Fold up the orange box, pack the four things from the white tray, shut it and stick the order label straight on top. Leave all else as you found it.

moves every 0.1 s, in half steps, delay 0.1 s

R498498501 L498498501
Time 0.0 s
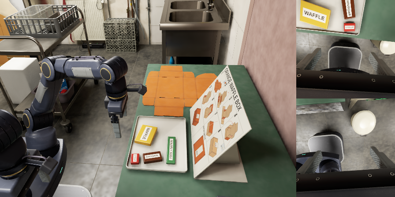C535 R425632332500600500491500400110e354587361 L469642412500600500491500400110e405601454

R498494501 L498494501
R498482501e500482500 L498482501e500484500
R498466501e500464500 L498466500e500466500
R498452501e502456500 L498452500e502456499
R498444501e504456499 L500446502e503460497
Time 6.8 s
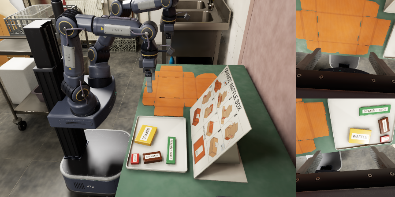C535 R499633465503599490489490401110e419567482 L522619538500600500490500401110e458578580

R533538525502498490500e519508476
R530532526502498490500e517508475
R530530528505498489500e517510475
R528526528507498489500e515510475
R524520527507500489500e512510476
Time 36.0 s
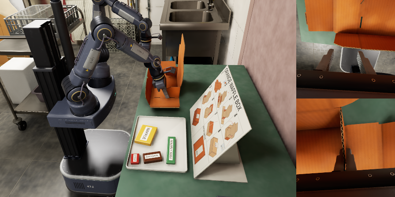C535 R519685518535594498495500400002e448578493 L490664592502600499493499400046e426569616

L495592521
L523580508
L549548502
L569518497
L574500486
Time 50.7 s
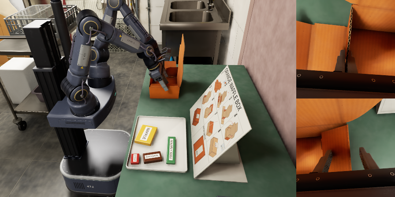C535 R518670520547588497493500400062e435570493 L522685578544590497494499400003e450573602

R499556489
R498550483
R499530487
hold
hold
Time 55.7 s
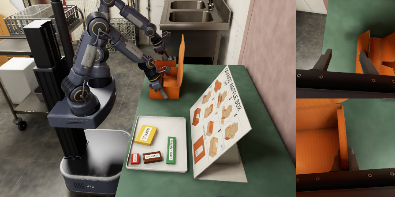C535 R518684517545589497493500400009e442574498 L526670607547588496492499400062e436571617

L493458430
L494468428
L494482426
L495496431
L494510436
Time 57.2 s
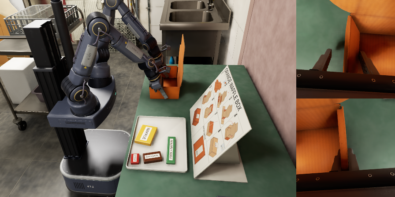C535 R518684517545589497493500400009e442574498 L523681577547588495492499400063e447572600

hold
L499500504502500500460
L499500504502500500460
L499500504502500500460
hold
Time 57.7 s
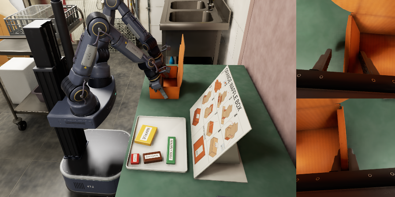C535 R518684517545589497493500400009e442574498 L523681577547588496492499400063e447572600

hold
L500498506500500498461
hold
hold
L502496509502498500500
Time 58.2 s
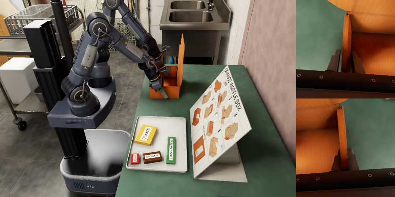C535 R518684518545589498493501400009e443574498 L523682577547588495491499400024e447572600

hold
hold
hold
L500496502500500498497
L503498503500502498500
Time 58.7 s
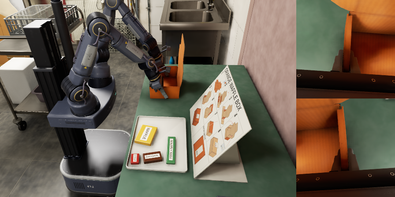C535 R518684518545589498493501400009e443574498 L523682578547588496493499400010e447572600

L508502502500506500500
L507508504
L503516505
L501524504
L501532504
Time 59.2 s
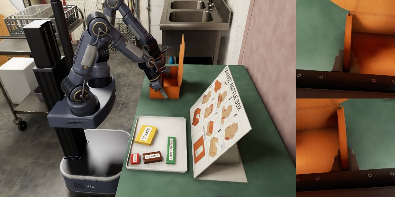C535 R518684518545589497492500400009e443574499 L524682577547588496491500400009e449572599

L501538504
L501542504
L501542504
hold
hold
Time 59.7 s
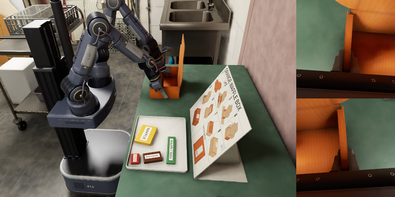C535 R518684518545589497492500400009e443575499 L524684577547588496492500400010e450573599

hold
R501508494498502493540 L503522505499502498527
R500506494498504493540 L503508505
R500502494500504494540 L503502505
R500498494500502494540 L503498503
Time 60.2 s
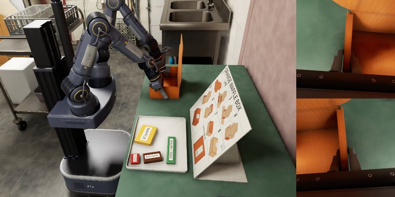C535 R518684517545589496491500400022e442574499 L524684577546589496491500400021e449573600

R501496496498500493540 L503496503
R499490498499500496540 L500490502
R487460501501500496540 L489460501
R475426500500498498537 L477428500500502498500
R464414487498492500500 L473414508500504498500
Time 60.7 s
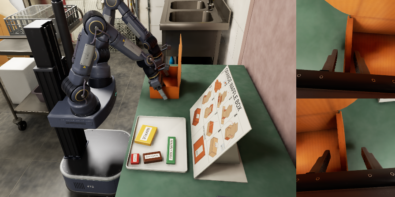C535 R516678517546589496490500400078e438573498 L523678578547588495491499400037e446572602

R463428466495482505500 L481420516502508500500
R466460438491466512500 L492440523503528503500
R467490409490452516500 L501458529505548505500
R467506397489444518500 L508468535507556506500
R466510392487444519500 L510472540509558504500
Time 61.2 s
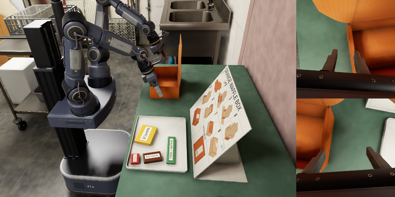C535 R507666501538592502520494402093e424569477 L520660584542590486465502406037e432570615

R468510393487444519500 L511474544509558504500
R466510390487442519500 L511474546507560506500
R466510390487442519500 L511476546507560506500
R466510390487442519500 L511476546507560506500
R466510392487444519500 L511476544509558506500
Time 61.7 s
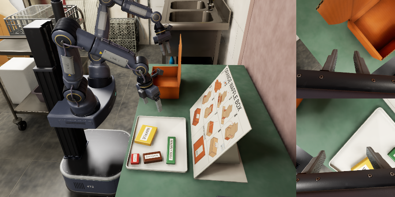C535 R498669472518598507568492427093e420571464 L524653596526593473421504438037e434572620

R465510388485444519500 L510474548509558504500
R468510393487446517500 L510474550507558504500
R471508404488452515500 L510474550507558506500
R481504444492470508500 L510474548509558506500
R493500480497488503500 L509476546507554504500
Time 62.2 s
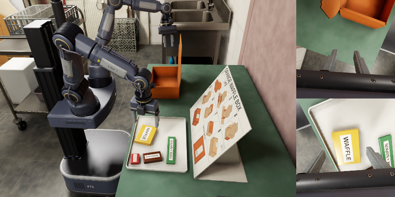C535 R490671444501600501595500468093e423573459 L527646609505596472401502490037e445576622

L505486530503532503500
hold
hold
hold
hold
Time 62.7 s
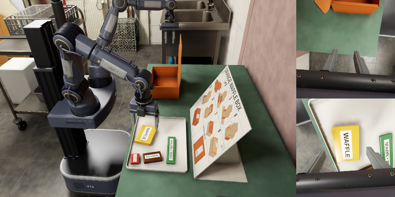C535 R490671443500600500595500470093e423574459 L528644614498596474400500510037e452580623

hold
R496500499 L496498501
hold
L496498499
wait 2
R503522505500500500495
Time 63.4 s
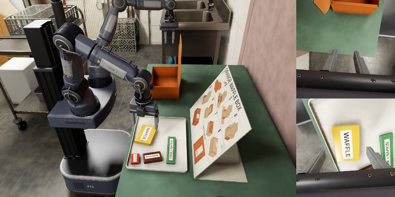C535 R489671443500600500595500470093e423574459 L528643614498596474400500509037e451580623

R506546510
R504552507
R503544503
R500538502
R500530502
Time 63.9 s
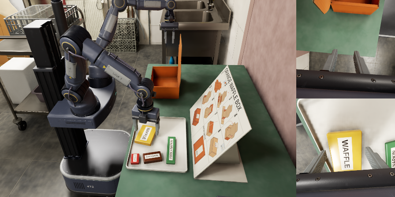C535 R491681444500600500595500470088e429576458 L528644614498596474400500509037e451580623

R500518500
R498504500
hold
hold
R500500500500500500479
hold
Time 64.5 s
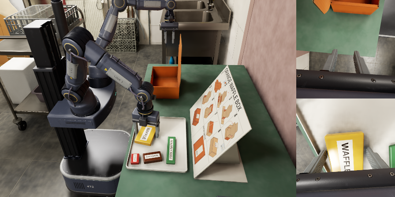C535 R491686445500600500595500470088e431577457 L528643614498596474400500509037e451580623

hold
R498498501
hold
hold
hold
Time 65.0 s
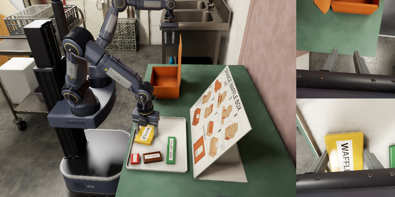C535 R491686445500600500595500470074e431577457 L528644614498596474400500509037e451580623

R498498500500500500490
R498496500
R498486500
R500472502
R500446508
R502428517500504500500
R506432541500524500500
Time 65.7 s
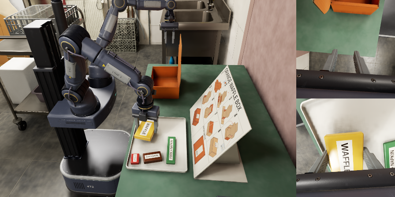C535 R491677446500600500595500470074e428575458 L528644614498596474400500509037e451580623

R512448567500546500500
R515462586500556500500
R516472597500560500500
R517476603500562500500
R517476601500560498500
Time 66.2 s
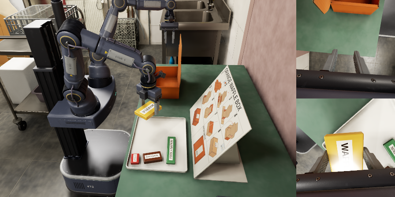C535 R495666464500600500575500434074e424572464 L528644614498596474400500509037e451580623

R520478600500560498500
R521482602502560500500
R525488605502546500500
R530490611500532498500
R532496616500526498500
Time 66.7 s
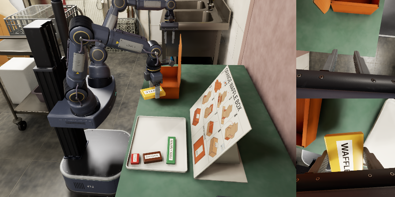C535 R502661496500600499529500404074e431571473 L528644614498596474400500509037e451580623

R533500614502522500500
R535502614502518500500
R536502617500518498500 L498498500
R535502614500520498500
R533502612502520499500e543532583
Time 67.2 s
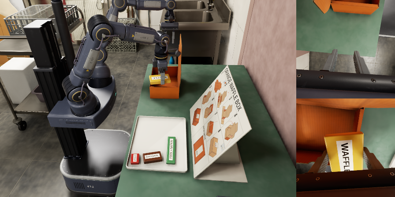C535 R512661528500600499509499400074e446576491 L528644615498596474400500509037e451580623

R535502614502518499500
R534504610500518498500
R529510596500516500500
R522514576500512500500
R512510540502508499500
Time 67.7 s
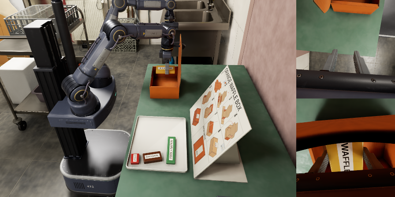C535 R521663555499600499494499400074e457587513 L528644615498596474400500509037e451580623

hold
hold
hold
hold
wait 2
R497496495
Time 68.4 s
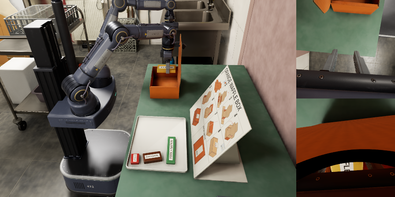C535 R522665560500600500490500401074e459590517 L528644615498596474400500509037e451580623

hold
hold
hold
R500524500500498500500
R500552502
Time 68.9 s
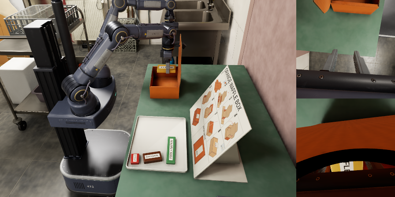C535 R522665560500600500490500400074e458590516 L528644615498596474400500509037e451580623

R500566500500498500500
R499568498
R499560498
R498544500
R498528500
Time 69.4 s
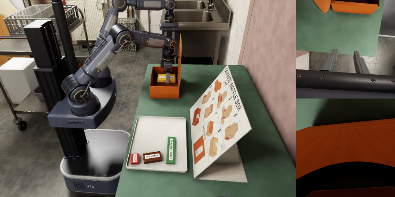C535 R523682560500600500491500400074e462595518 L528644615498596474400500509037e451580623

R499522498
R499510498
hold
hold
R498498500500500498510
R498498500500500498509
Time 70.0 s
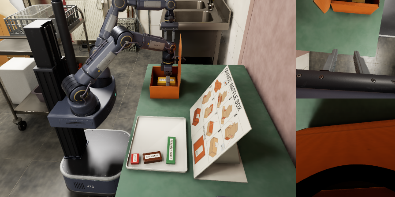C535 R523686560500600500491500400074e463596519 L528644615498596474400500509037e451580623

hold
hold
hold
hold
R499484498
R499456498
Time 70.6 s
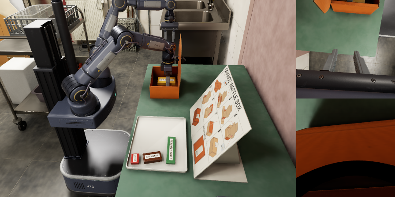C535 R523686560500600500491500400083e463596519 L528644615498596474400500509037e451580623

R498430500500500500500
R496416499
R496416499
R499426498
R494450476
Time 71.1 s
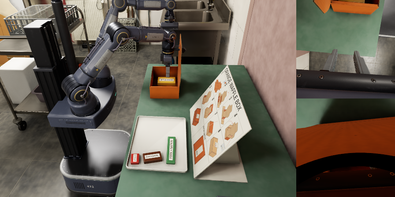C535 R522668560500600500491500400083e459591517 L528644615498596474400500509037e451580623

R484474434500498500500
R478492399
R474496384500496500500
R474496384
R474496384500496500500
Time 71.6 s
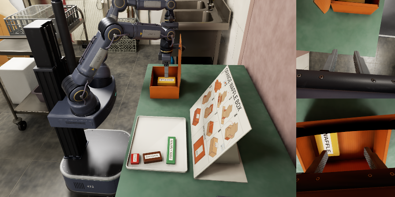C535 R518661541500600500493500400083e452581503 L528644615498596474400500509037e451580623

R472496382
R473494380498498501500
R473496386498496501500
R473496380500496500500
R474498382500496500500
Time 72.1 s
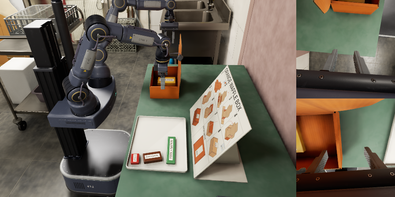C535 R512661513500600500496500400083e442574485 L528644615498596473400500509037e451580623

R476502382500496500500
R478508385500496502500
R480512383500494502500
R481514382498494500500
R480516383498494500500
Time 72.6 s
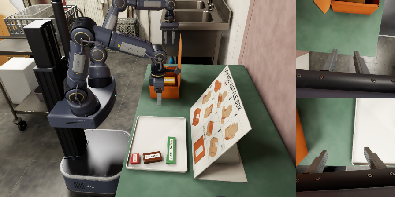C535 R506662481500600500500500400083e433573472 L528644615498596474400500509037e451580623

R481518382500492500500
R484518384500492500500
R484518384498494500500
R483518382498494500500
R480518383500492500500
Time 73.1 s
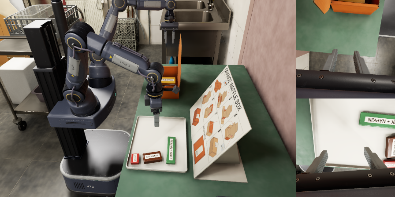C535 R501667446500600500508500400083e432575463 L528644614498596474400500509037e451580623

R482518384500492500500
R483516388498494500500
R483516397498494500500
R487512422
R492504465500498500500
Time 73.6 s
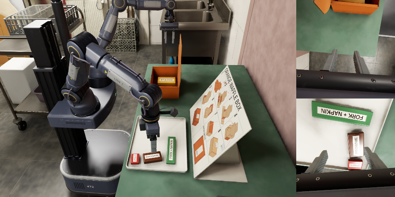C535 R496672414500600500515500401083e436581453 L528643614498596474400500509037e451580623

R498498493
R500498502
hold
hold
hold
R499498504
